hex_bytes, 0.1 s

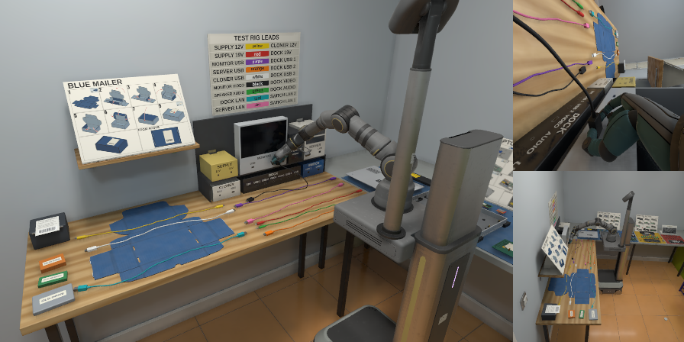R 93 627 1538, -32 82 47, -82 1 -57, 9, tips 17 24 91, 15 53 92, 5 38 53. Base. Camera 753, 0 40 92, 100 1 0

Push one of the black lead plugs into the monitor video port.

7F2800808800800800FFF800800800800800800800800800800800800
